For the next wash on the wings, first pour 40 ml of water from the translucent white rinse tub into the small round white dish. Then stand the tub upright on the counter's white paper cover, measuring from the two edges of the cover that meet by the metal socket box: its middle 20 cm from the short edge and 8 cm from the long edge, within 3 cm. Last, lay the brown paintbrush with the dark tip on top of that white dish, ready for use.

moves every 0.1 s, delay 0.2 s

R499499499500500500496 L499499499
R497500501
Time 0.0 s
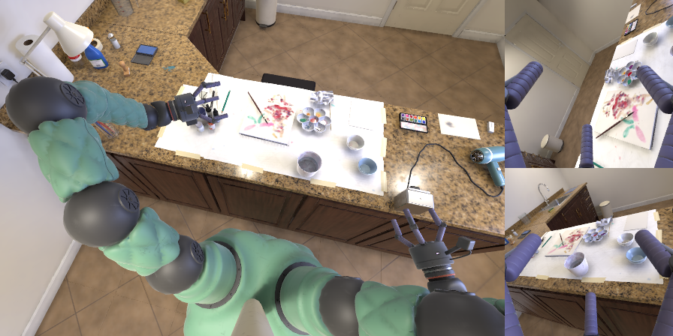C564 R612668294486507599597483515102e613577229 L476653385593507536532533411102e418577312

R493504505499499500492
R488508510497499499500 L500498499
R483512515496498499493
R476517522494498498500
R469523529492497498493
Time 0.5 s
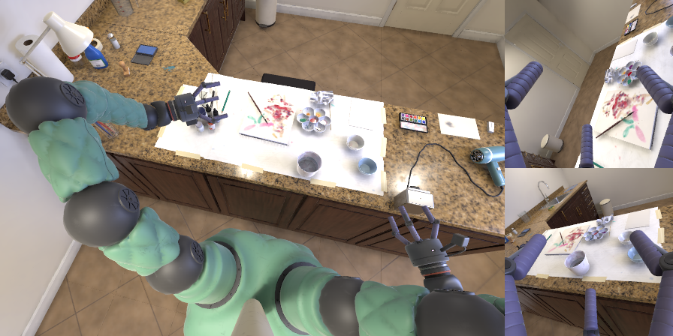C564 R610670297485509598597483516092e614578230 L476653386593507536532533411102e418577312

R463528535491496498500
R459531539490496498492
R457532541489496497500
R456533541489496497492
R455533541489495497500
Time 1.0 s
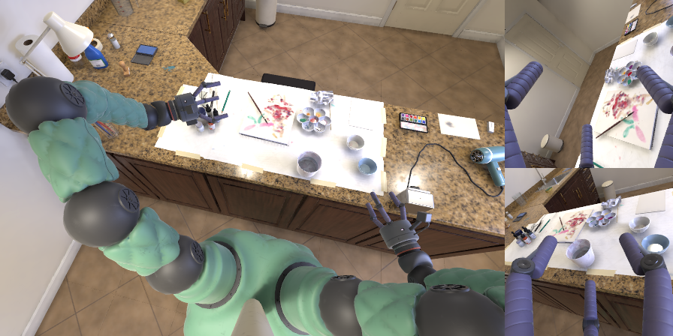C564 R595682312480522596595482524073e616583242 L476653386593507536532533411102e418577312

R455534541489495497493
R456534541488496497500
R456534541488496497492
R456533541489496497500
R456533541489496497493
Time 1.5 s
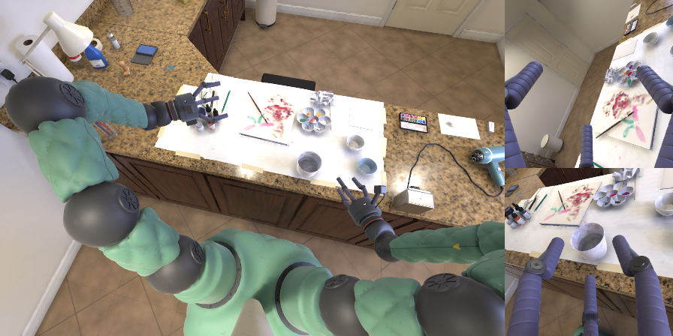C565 R579695328476536590593483532058e614589258 L476653385593507536532533411102e418577312

R457533541489496497500
R458532540489496497496
R463528535491496497500
R469522529493497498500
R477517522494498498500
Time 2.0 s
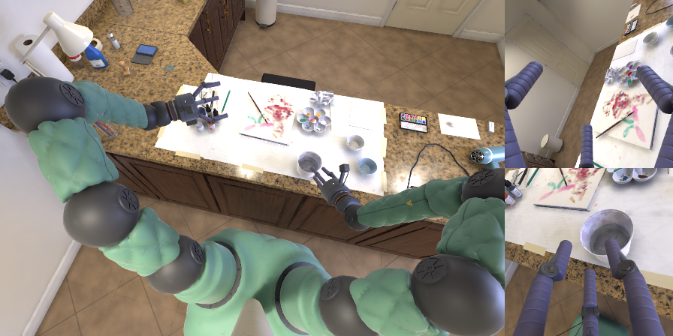C565 R560710347472551581590485541042e602596284 L476653385593507536532532411102e418577312

R482513517495498499500
R489508511
R494503506
hold
hold
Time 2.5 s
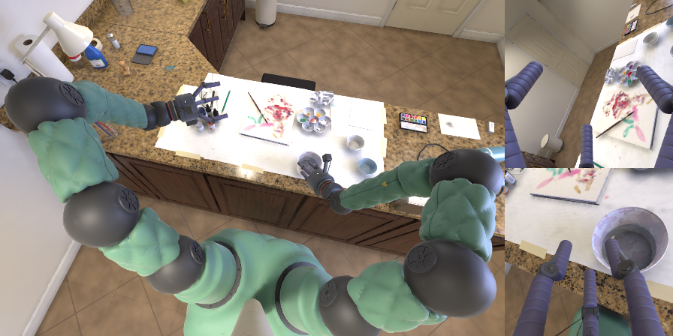C565 R551716353470557577588486544042e594599292 L474653384593507537532532411102e417577311

hold
hold
hold
R501498498
hold
R501497498
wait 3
R500502500
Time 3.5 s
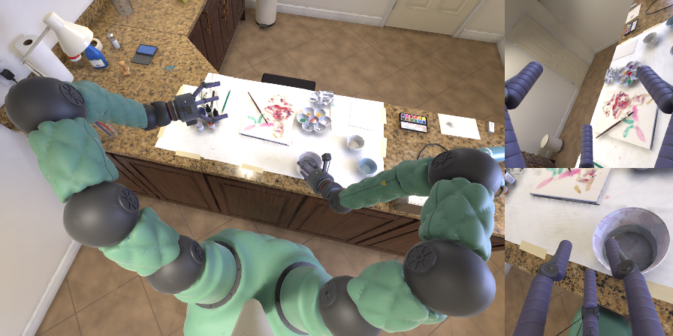C565 R551716353470557577588486544042e594599292 L474653384593507536532533411102e417577311

R499506502500500500497
R498513505
R497518508
R496522511
R495525512500500500497
R495525512
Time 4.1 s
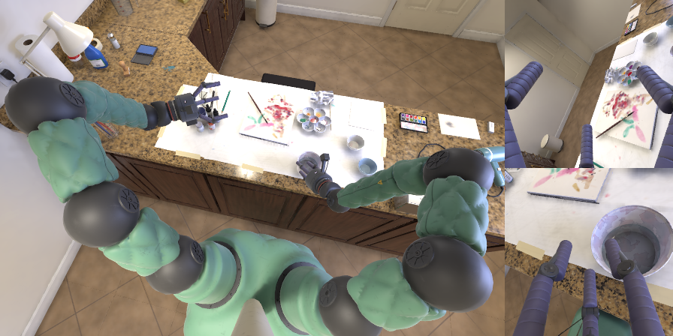C564 R549720357470557577588486545039e593604297 L473652386593507537533533411102e416576312

R496524511
R497519509500501499500
R498513506
R499507503
hold
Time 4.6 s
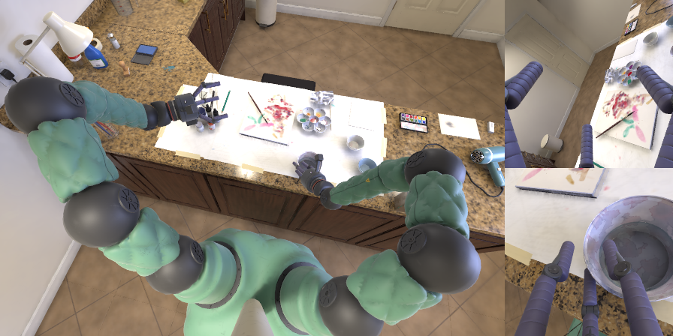C565 R548730360470557577588486544037e592613299 L474653384593507537532532411102e417577311

hold
hold
R501499499500500500463
hold
hold
hold
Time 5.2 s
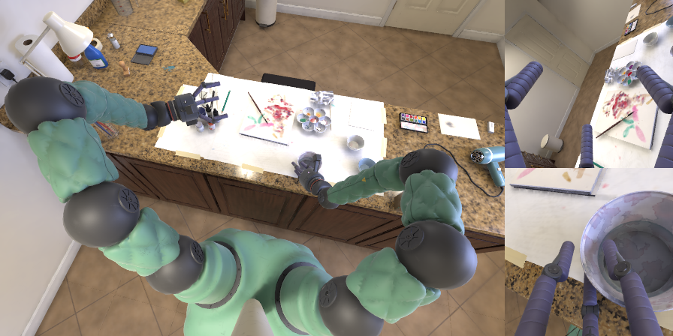C565 R548732361471557577589486544037e591615301 L474653384593507536532533411102e417577311

hold
R500498499
hold
hold
hold
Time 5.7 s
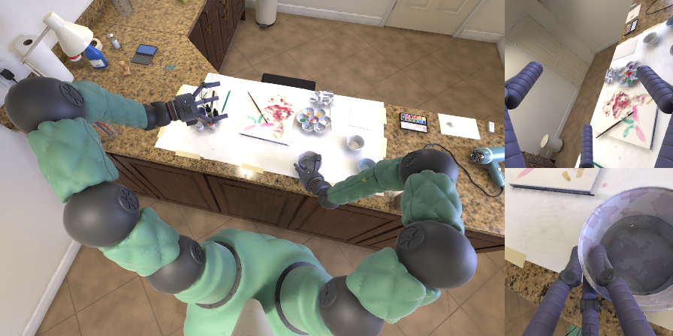C565 R548732361471557577589486544013e591615301 L474653384593507536532533411102e417577311

hold
hold
hold
hold
hold
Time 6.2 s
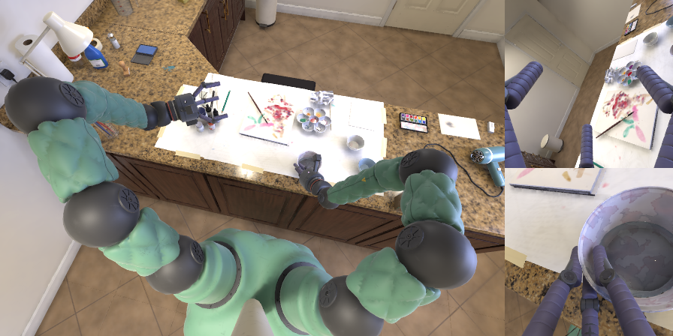C565 R548732361471557577589486544012e591615301 L474653384593507536532533411102e417577311

hold
hold
hold
hold
hold
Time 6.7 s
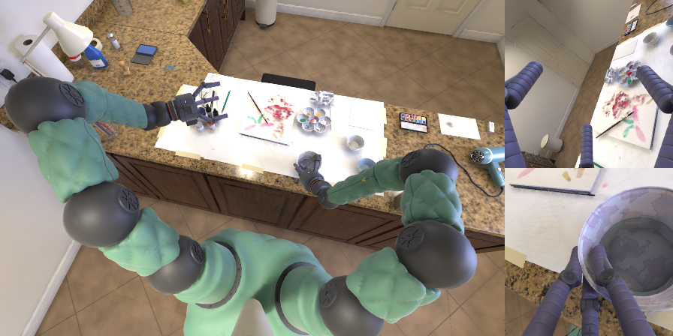C565 R548732361471557577589486544012e591615301 L474653384593507536532533411102e417577311

hold
R501493499
R501487499
R503476501
R506468504500501500500
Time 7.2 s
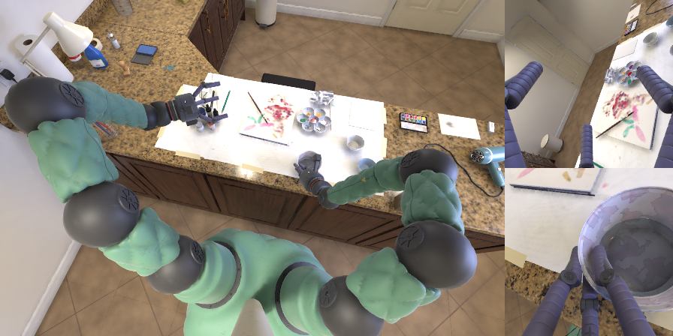C565 R548731361471557577589486544012e591613300 L474653384593507536532532411102e417577311

R515464514500504501500
R525467525500507501500
R535477535500510502500
R542486542500512502500
R545493545499513502500
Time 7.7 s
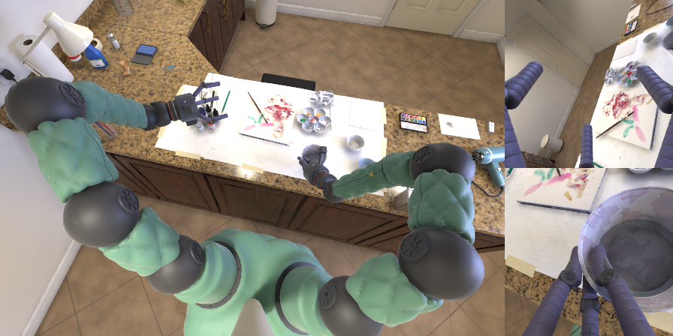C565 R552721365473557577590487541012e591604298 L474653384593507536532533411102e417577311

R545496545499514502500
R541497540499513501500
R535497533500511501500
R526497524500508501500
R518497516
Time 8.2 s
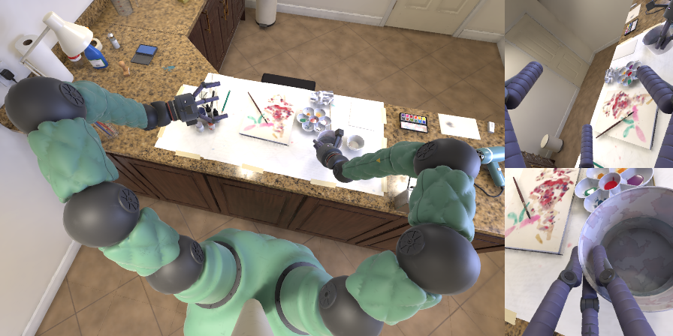C564 R574717385486558580597491524012e596602301 L479652387593507536532532411102e421576313

R510498508500503500500
hold
hold
R500498499
hold
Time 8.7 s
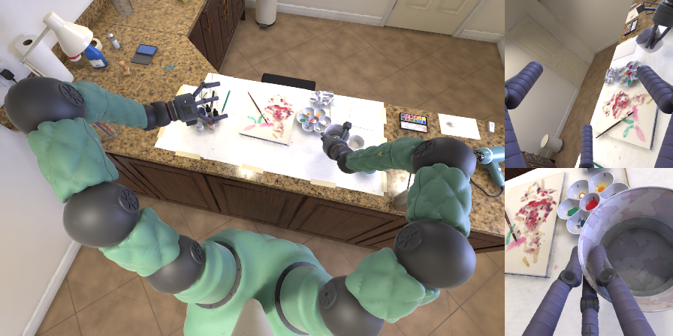C564 R582717393491558581598492516012e597604303 L479652387593507536532532411102e421576313

hold
R503497500499500502500
R506496500498500505500
R512494501498500508500
R518494502498500511500
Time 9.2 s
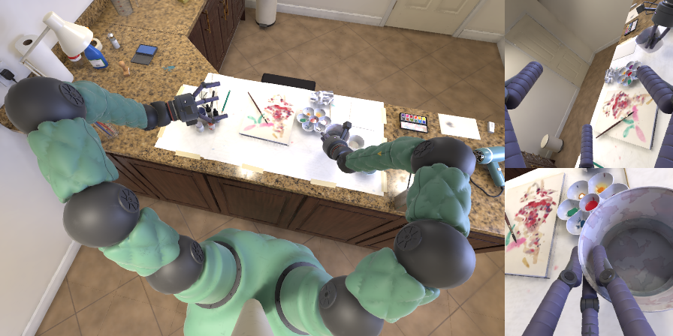C564 R582717393491558581598492516012e597604303 L479652387593507536532533411102e421576313

R524493502497500514500
R528491503497500517500
R531490503497500518500
R532490503497500518500
R530490503497500519500
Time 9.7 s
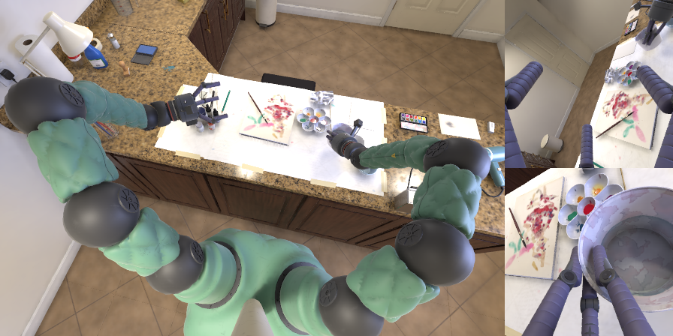C565 R583716392481559579598509517012e599604300 L474653384593507536532533411102e417577310

R528490503497500519500
R524492502497500519500
R519494501497500519500
R513493500497500519500
R510492500497500520500
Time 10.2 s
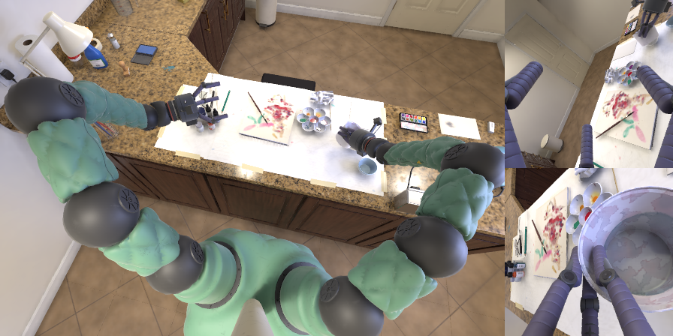C564 R601712396466555576592536515012e613606301 L479652387593507536532533411102e421576313

R507493500497500520500
R506496499497500519500
R504498499497500514500
R503499499498500509500
R502498499499500505500
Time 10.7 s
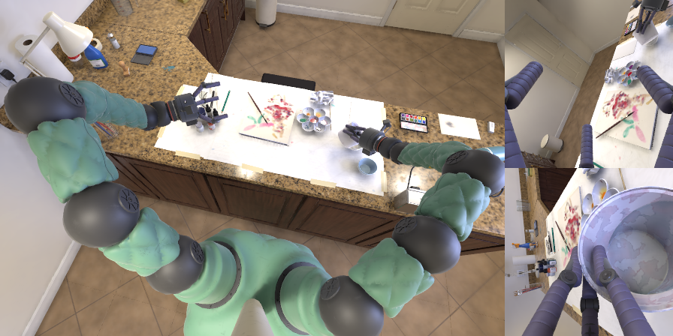C564 R605710397450546574577563513012e618614300 L479652387593507536532533411102e421576313

R501498499500500504500
R502497499500500503500
R501498499500500503500
R501498499500500503500
R501498499499500503500
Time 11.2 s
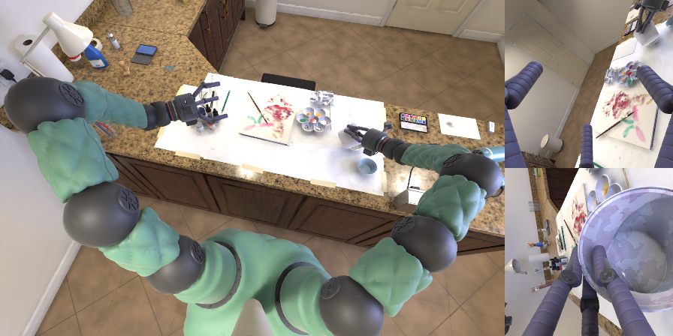C564 R606710397447543573572569512012e619616300 L479652387593507536532533411102e421576313

R502498499499500503500
hold
R500496499501500496500
R499495499502500489500
R497497499503500483500
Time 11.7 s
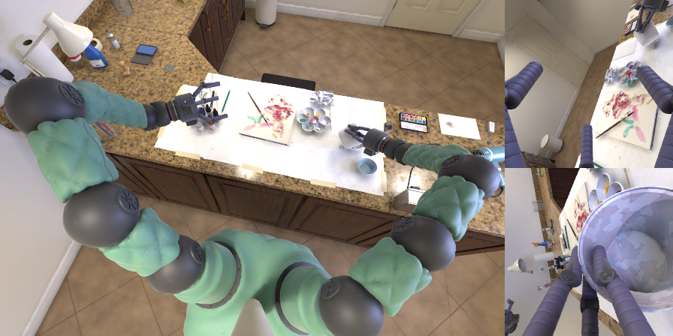C564 R607710397445541572569572511012e619617300 L479652387593507536532533411102e421576313

R495501498504500479500
R494505498504500478500
R493507497503500478500
R492507497503500479500
R490507497503500479500
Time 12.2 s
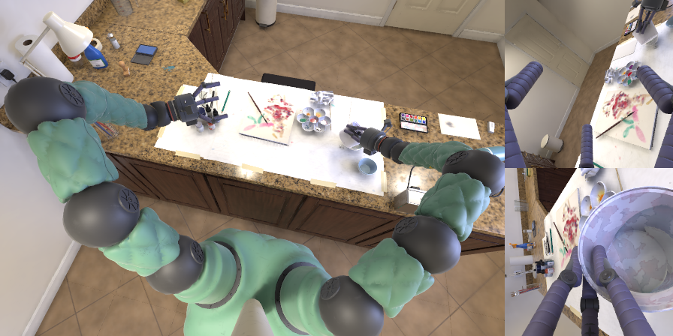C564 R606711397455549575583555514012e617611300 L479652387593507536532533411102e421576313

R490508496503500479500
R491508497503500479500
R492508497503500479500
R493509497503500479500e487500505
R494509497503500479500e487503506
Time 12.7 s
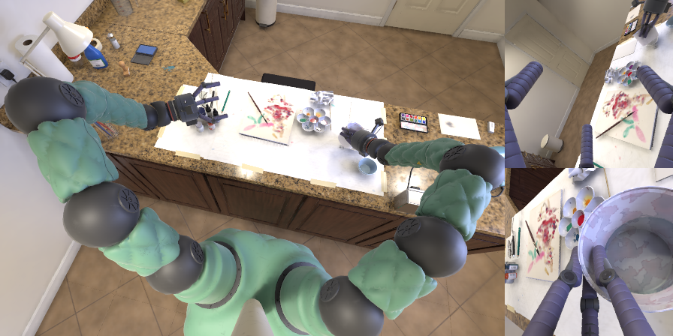C564 R603714396471557577595527516012e612607301 L479652387593507536532533411102e421576313

R496509497503500480500
R497507498503499483500
R499505498502500487500
R500502498501500492500
hold
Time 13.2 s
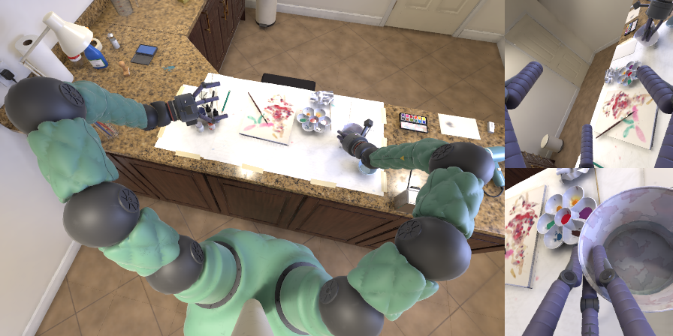C564 R600719396487559580599499516012e607607302 L479652387593507536532533411102e421576313

hold
hold
hold
hold
R500498499501500499500
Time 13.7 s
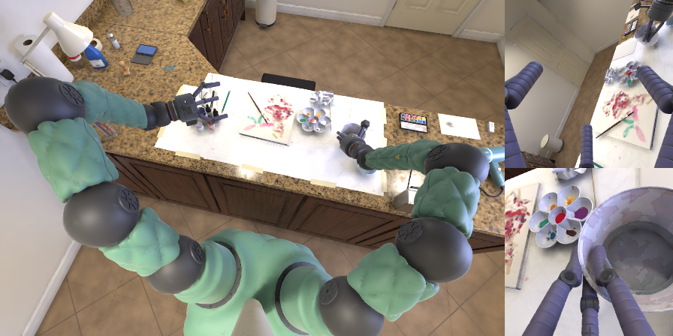C564 R600720396491559580598492516012e606608302 L479652387593507536532533411102e421576313

hold
hold
hold
hold
hold
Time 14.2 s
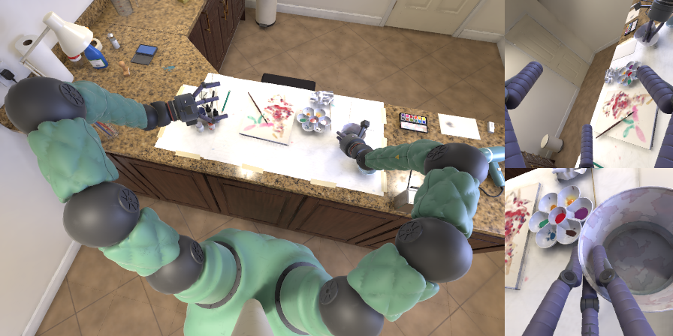C564 R600720396492559580598492516012e606608302 L479652387593507536532533411102e421576313

hold
R498498495
R496498489
R493498479
R489498470500501500500
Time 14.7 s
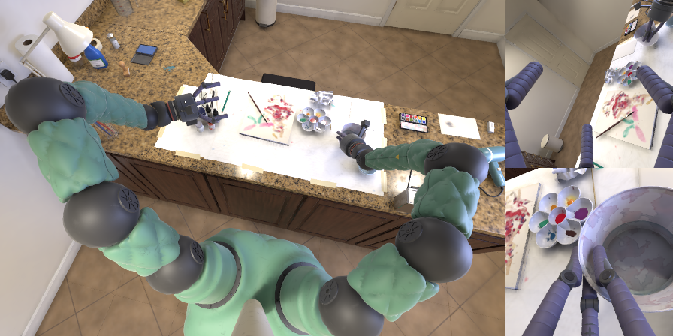C564 R600720395492559580598492516012e606608302 L479652387593507536532533411102e421576313

R485499459
R482498452500502500500
R481498447500502500500
R480500447
R483508455500501500500
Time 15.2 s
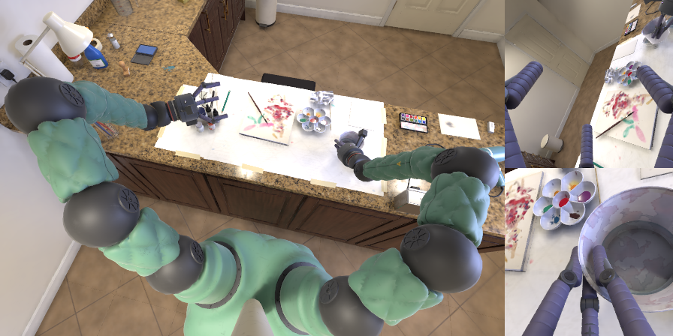C564 R595720383493559580599492515012e606604297 L479652387593507536532533411102e421576313

R487517465500501500500
R493524479
R497526489
R499522496
R499516497
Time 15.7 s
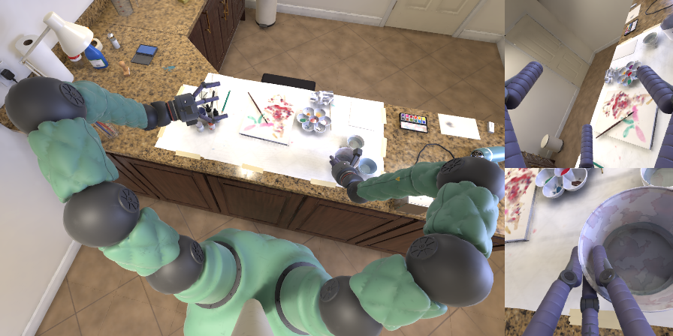C565 R586726365494559580599492513012e605607291 L476653385593507536532533411102e419577312

R500508498
hold
hold
hold
hold
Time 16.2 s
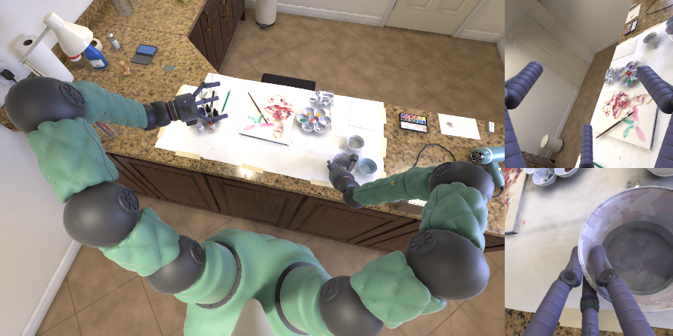C564 R589731366494559581599492513012e608612294 L479652387593507536532533411102e421576313

R500499499500500500526
hold
hold
hold
hold
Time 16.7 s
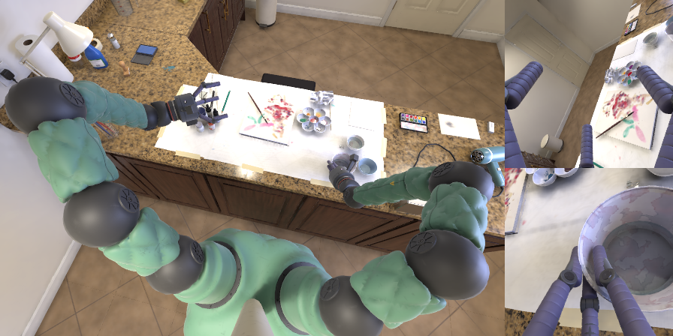C564 R589731366494559581599492513012e609612294 L479652387593507536532533411102e421576314

hold
R500496498
R500493497
R500485493
R500476488
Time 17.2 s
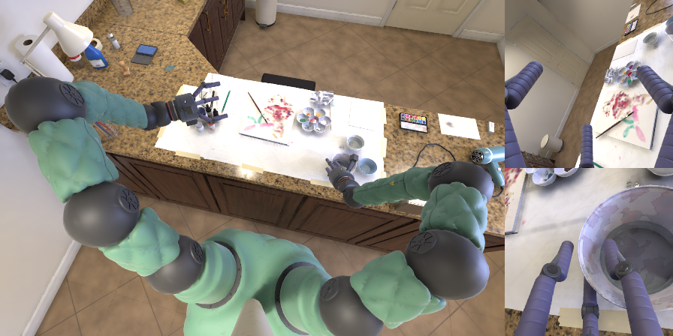C564 R589731366494559580599492513038e608612294 L479652387593507536532533411102e421576314

R498466483
R497458481501499499500
R490460489502496496500
R481468505503491491500
R473479521504487488500
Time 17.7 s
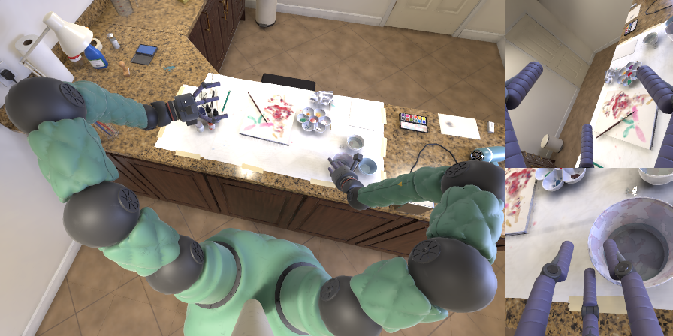C564 R588721361495559581599491513038e608602289 L479652387593507536532533411102e421576314

R469488531504485485500
R468492536505484484497 L500499499
R467494536505484484500
R467494536506484484496
R467494536506484484500
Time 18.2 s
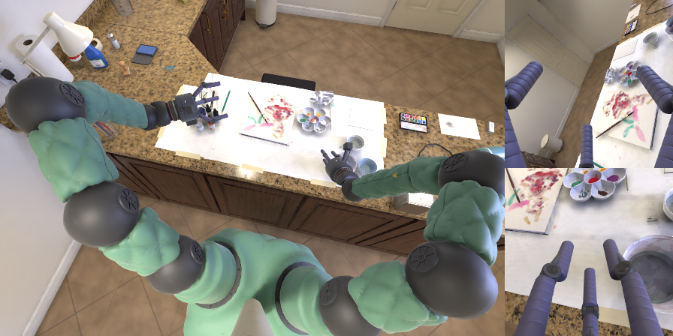C564 R579713369491556582592474528038e601597292 L479652387593507536532532411102e422576314

R467495536506484484500
R468496537505484484500e479509524
R467498537505484484497e480509526
R467499537505484484500e479512526
R467501537505484485500e479514524
